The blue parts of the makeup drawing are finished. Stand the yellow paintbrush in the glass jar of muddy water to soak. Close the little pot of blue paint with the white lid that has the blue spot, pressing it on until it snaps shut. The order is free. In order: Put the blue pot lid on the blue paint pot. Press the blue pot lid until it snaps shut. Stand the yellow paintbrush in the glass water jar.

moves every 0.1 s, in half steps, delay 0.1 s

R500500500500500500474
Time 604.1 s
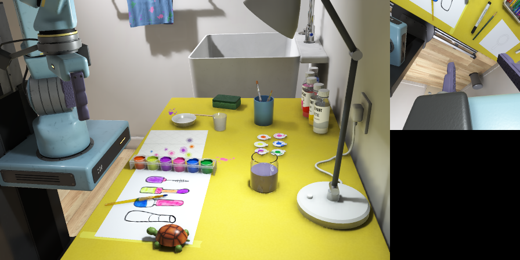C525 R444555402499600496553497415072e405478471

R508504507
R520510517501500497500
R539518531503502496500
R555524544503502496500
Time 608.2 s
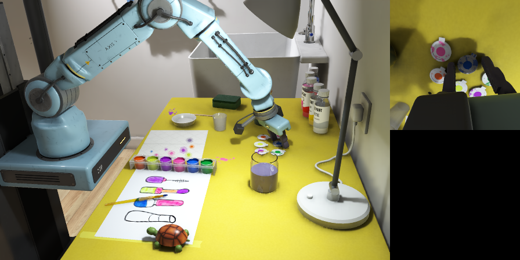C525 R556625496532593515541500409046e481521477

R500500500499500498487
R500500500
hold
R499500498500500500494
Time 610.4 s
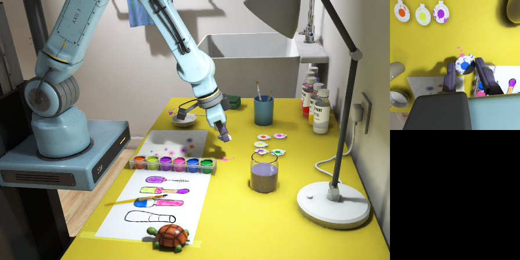C525 R514609475534594499497500400035e452492478

R427516464499522498500
R448516473499516498500
R464512483500512500500
R482508491
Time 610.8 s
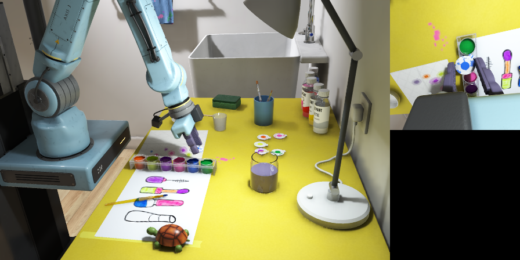C525 R497612466535593493480500402035e447489477

hold
hold
hold
R502506499
R502512499
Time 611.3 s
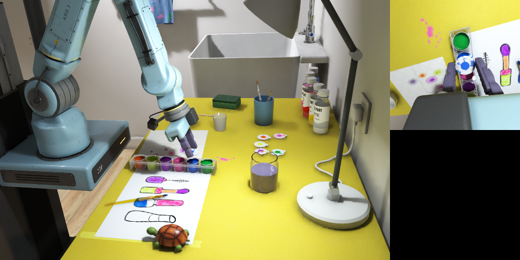C525 R495613465534594492477500403035e447489476

R502516499
R503516501
R503516501
R502514499
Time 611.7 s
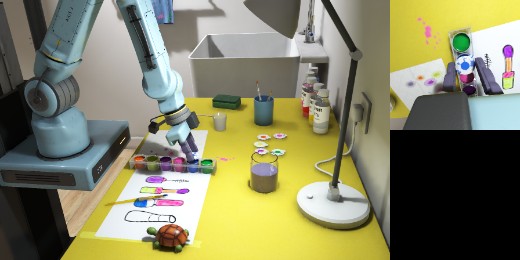C525 R495616465534594492477500403035e450492475

R500510500
R500506500
hold
R500502500500500500510
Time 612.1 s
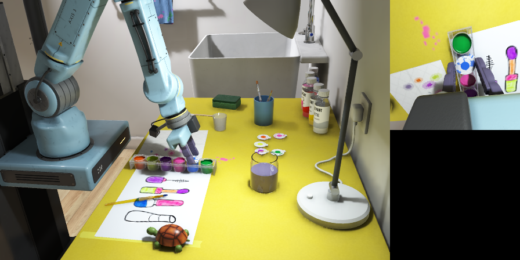C525 R495618465534594492477500403035e453493474

R501500502500500500508
hold
hold
hold
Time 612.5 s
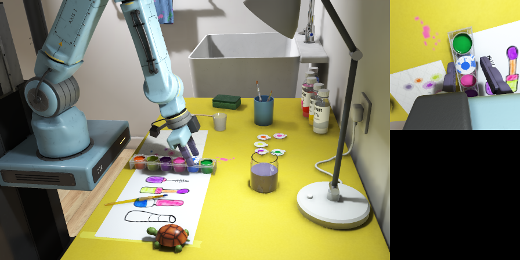C525 R496618465534594492477500403043e453493475

hold
hold
hold
hold
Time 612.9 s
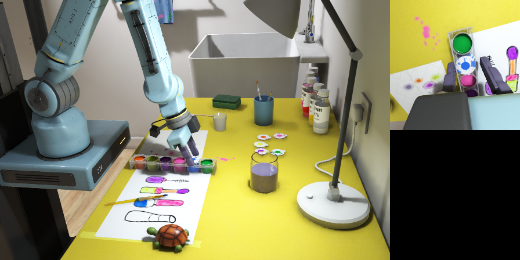C525 R496618465534594492477500403043e453493475

hold
hold
hold
R499492503
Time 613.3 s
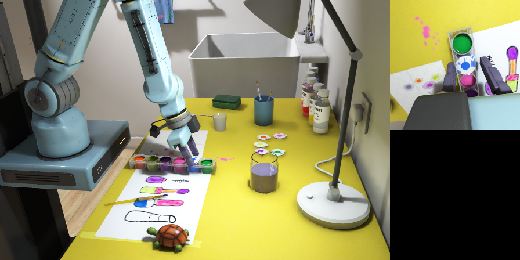C525 R496618465534594492477500403043e453493475

R498484501
R497486490
R497494477
R497500472
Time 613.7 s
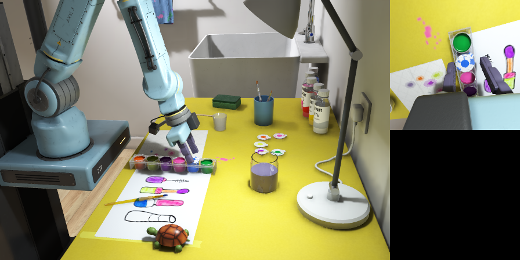C525 R495616465534594492477500403043e450492475

R496504475
R497508486
R500508496
R501510502
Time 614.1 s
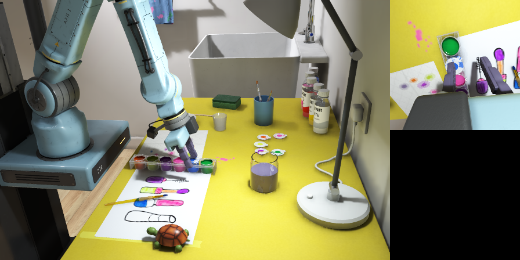C525 R495617460534594492477500403043e450492470

R500512500
R500514500
R500518500
R500520500
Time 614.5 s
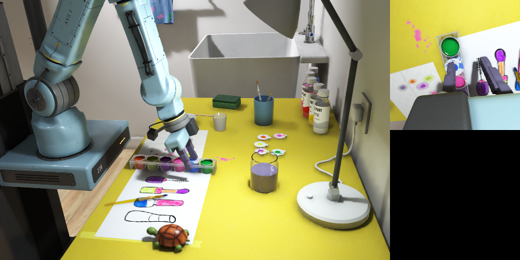C525 R495618460535593492477500403043e451493470

R500524500
hold
hold
R500510500
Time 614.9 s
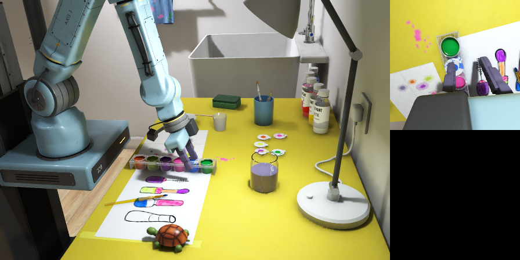C525 R495618460535593492477500403043e451493470

R499498498
R493488495
R481482490498496501483
R464480478499492503500
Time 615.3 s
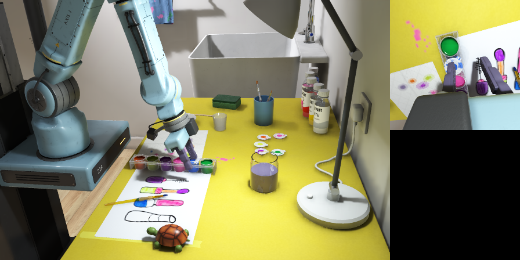C525 R494617459534594492477500403043e449492470

R450480470501490502500
R444482466501488502500
R439488466499486503500
R440490464499486503500
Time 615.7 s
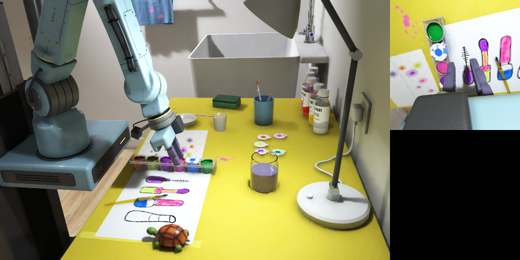C525 R484613453533594494484499401026e439489463

R438496463502486504500
R435502462502486504500
R435508462501484502500
R431512459501482502500
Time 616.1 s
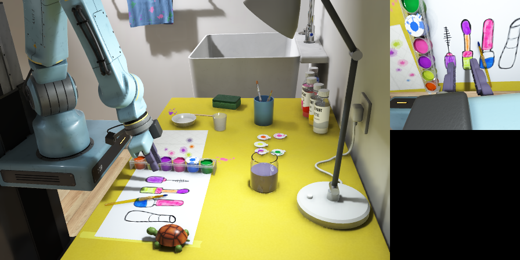C525 R471612445531595498495499400026e425487453

R427518455502484504500
R430524458502484504500
R440528464501486502500
R457526473500490500500
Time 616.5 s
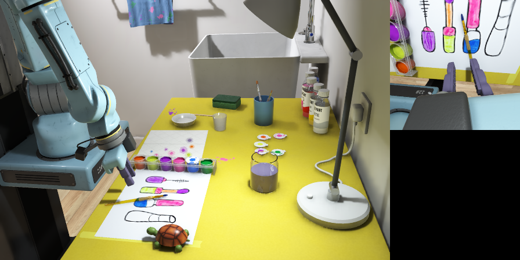C525 R455615436529596503508500400026e410491439

R471522484498494501500
R482516491
hold
R499500498500500500500
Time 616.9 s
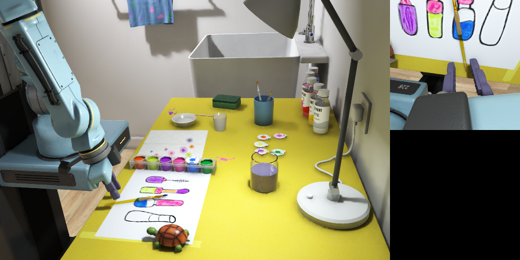C525 R448620431529596504514500401026e407494434

hold
R500500500
R500502500
R501506497
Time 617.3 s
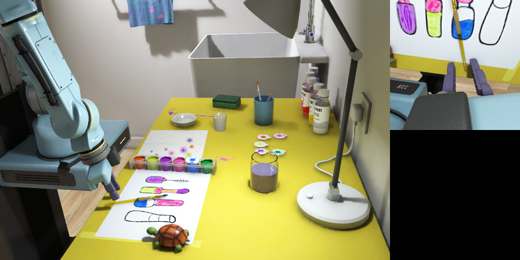C525 R448620431529596504514500401026e407494434

R501508493502498499500
R501508493
R499506494500498500490
R500506496
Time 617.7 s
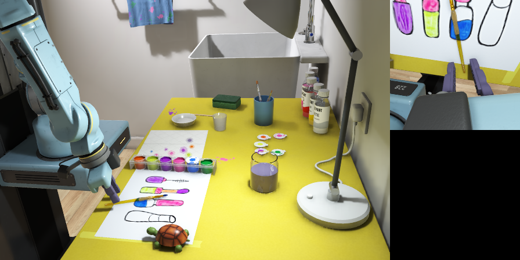C525 R448622430529596505515501401026e406496431

R499508494
R499508494
R499508494
R500508496499498498500
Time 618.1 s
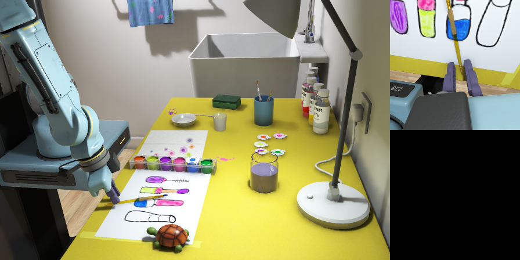C525 R448623429529596505515500401016e407497430

R502510499
R500508500500500500500
R498508501
R500508500
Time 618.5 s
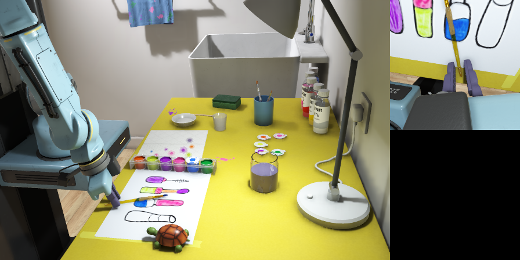C525 R448625428530595505516500401016e409499428

R501508502
R500500500
hold
hold
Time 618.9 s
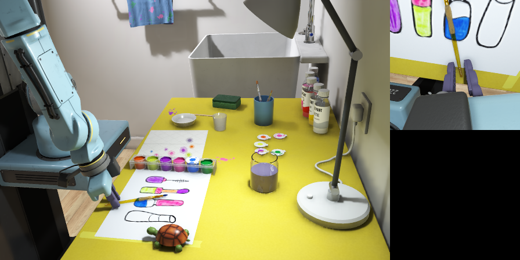C525 R448626428529595504516500401016e410499429

hold
hold
hold
hold
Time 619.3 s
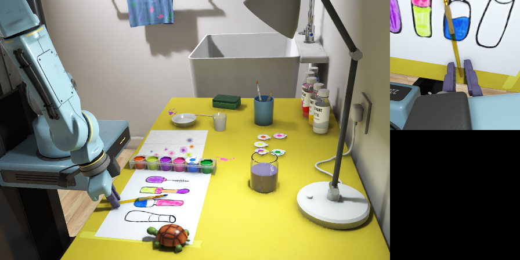C525 R448626428529595505516500401016e410499428

R500498500
R501498497
R502500495500500500490
hold
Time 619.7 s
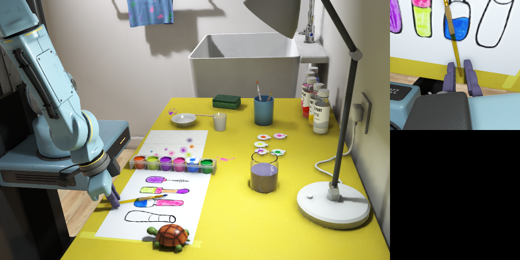C525 R448625428529595505516500401016e409499428

hold
hold
R500500500500500500497
hold
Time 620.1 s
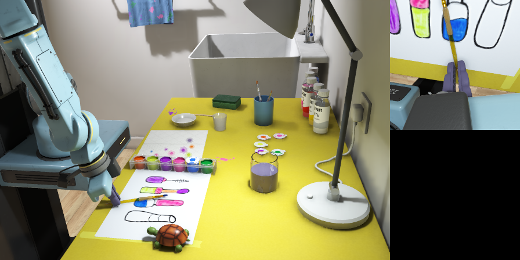C525 R448626428529595505516500401005e409499428

R500498500
R500488500
R500476500
R500466500
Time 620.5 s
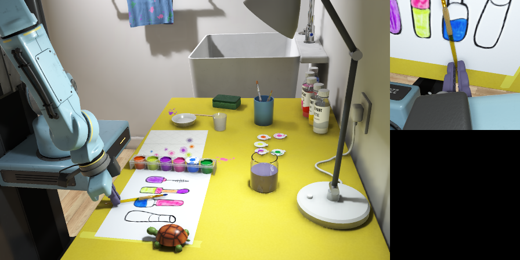C525 R448625428529595505516500401005e408498429

R500464500
R499478498
R499494498
R500500500
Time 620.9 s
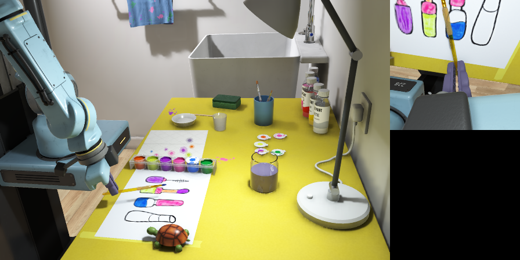C525 R448618428529595505516500401005e400495432

hold
R503498501
R515490499496494500500
R529480499488488502500
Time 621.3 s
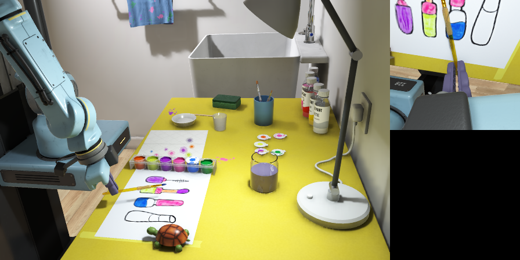C525 R448618428529595505516500401005e399495432

R546466498480482506500
R562452497474474507500
R579442495469468510500
R588434495465464514500
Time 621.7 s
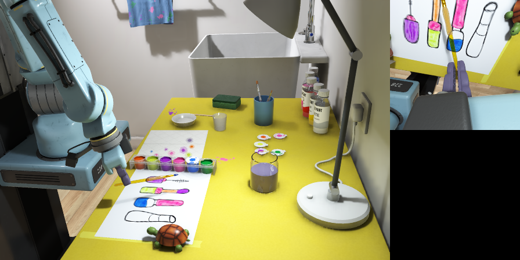C525 R458610427526596495530487405005e409489442

R595428495464462517500
R594428494463462520500
R594428494464462521500
R595430495464462521500
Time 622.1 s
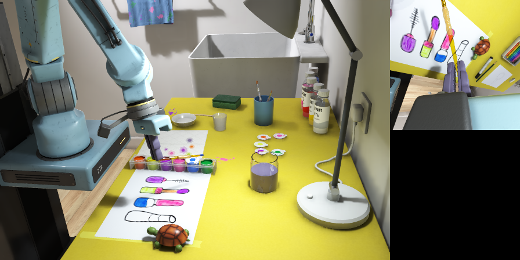C525 R478595426519595476557469424005e420484458

R596436493466462525500
R596446493467464527500e553518497
R597458494467464528500
R599468495466464534500
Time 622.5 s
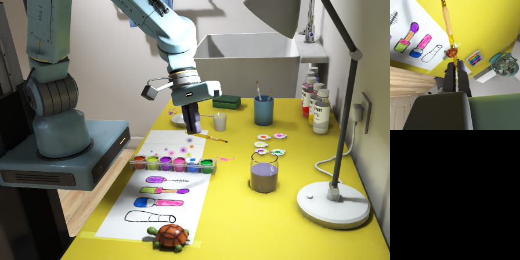C525 R499581426512589456581465453005e430485461

R602480496467466536500
R602486496468466537500
R588492495473472535500
R577494496476476531500
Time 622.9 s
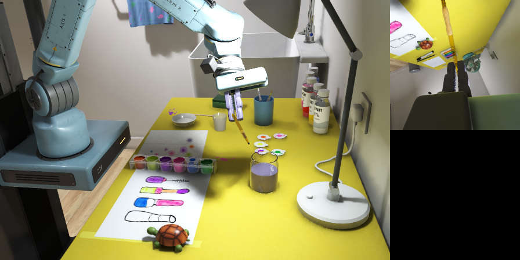C525 R521576425504577437597481483005e449494462

R557494497481482524500
R538496500489488517500
R518498500493494508500
R506500499
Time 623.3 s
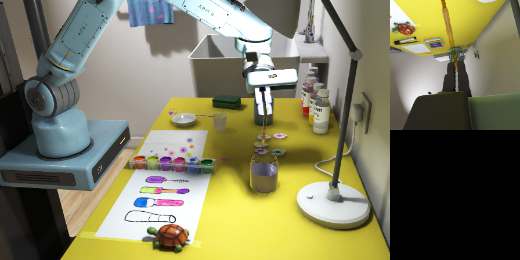C525 R534574425500568427600499499005e462502466

R499500498500500500500
hold
hold
R501514502
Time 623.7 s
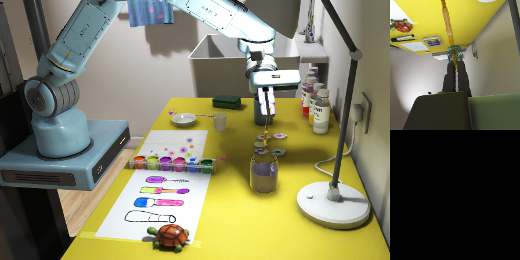C525 R535574425500567426600500500005e462503466

R500530504
R499546507e513516491
R498556510e519522488
R500564509
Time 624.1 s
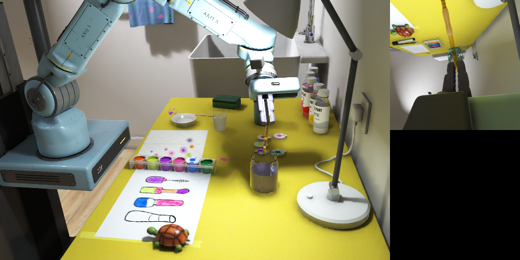C525 R535580426500567426600500500005e464505465

R500566513500498500500
R500558513
R499548512
R500536509
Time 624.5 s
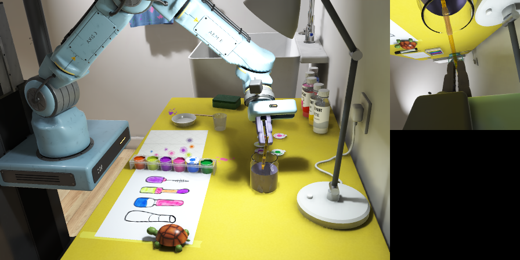C525 R535594428500567426600500500005e469510464

R501520506
R501508502
R500506500500500500524
hold
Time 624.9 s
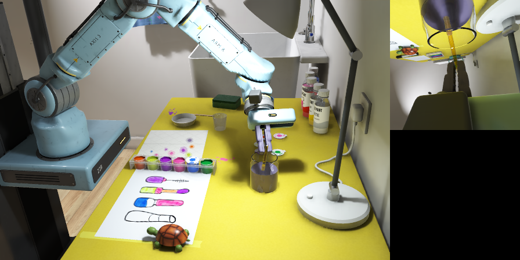C525 R535598429500567426600499500005e472513464

R500500500
hold
hold
R500500500
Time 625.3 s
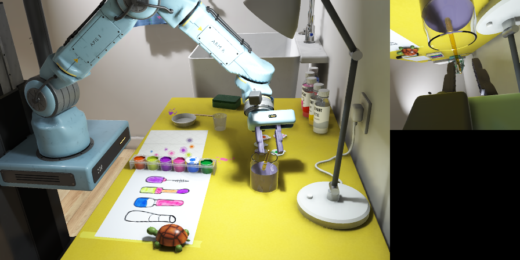C525 R535599429500567426600500500030e472513464

hold
hold
R500494504500500500540
R499488512500500500540
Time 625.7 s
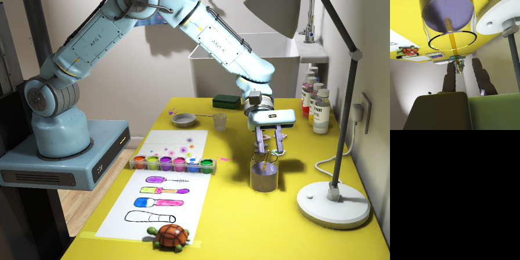C525 R535599429500567426600500500030e472513464

R500480522500500500540
R501472531500500500531
R502460542
R501452549
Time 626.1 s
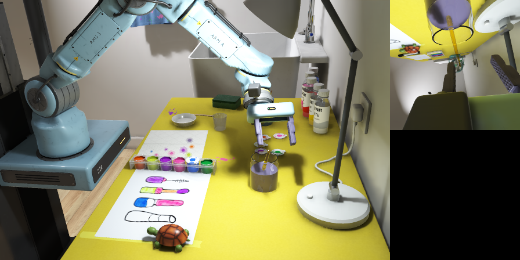C525 R535595434501567426600500500068e470510467

R502452551e486478525
R500458547e489482522
R501466536
R501476527
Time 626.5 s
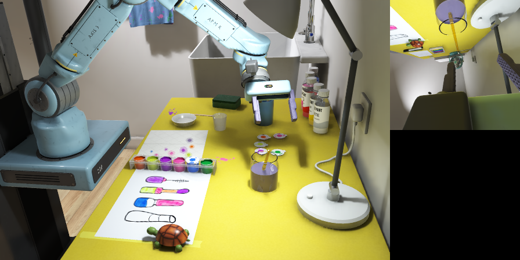C525 R535585444501567426600499500072e467505473

R500488513
hold
hold
hold
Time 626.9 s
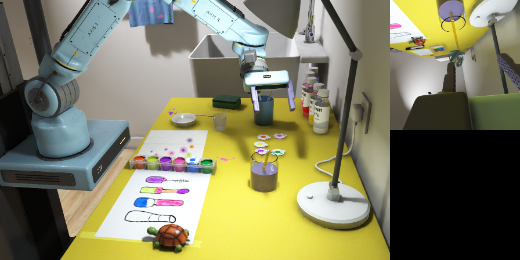C525 R535581448501567426600499500072e466504475

hold
hold
hold
hold
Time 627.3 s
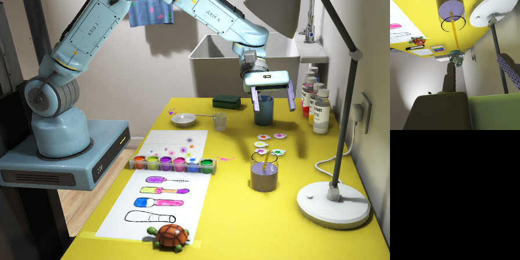C525 R535581448501567426600500500072e466504475

hold
hold
hold
hold
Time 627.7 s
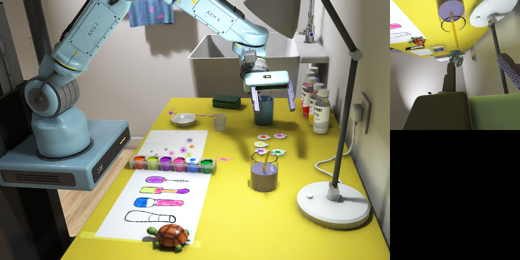C525 R535582448501567426600500500072e466504475

hold
hold
hold
hold
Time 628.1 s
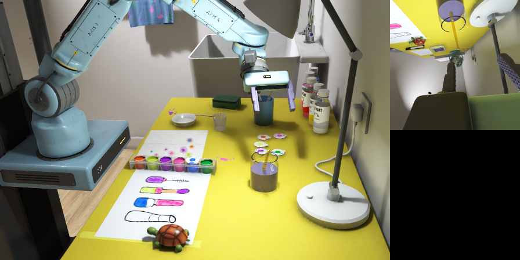C525 R535582448501567426600500500072e466504475

hold
hold
hold
hold
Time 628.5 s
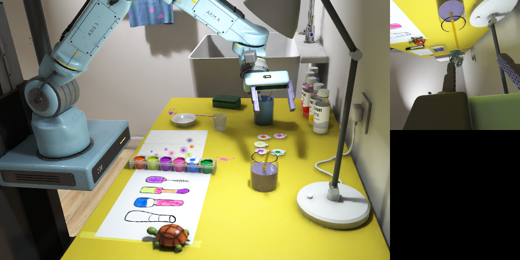C525 R535582448501567426600500500072e466504475

done
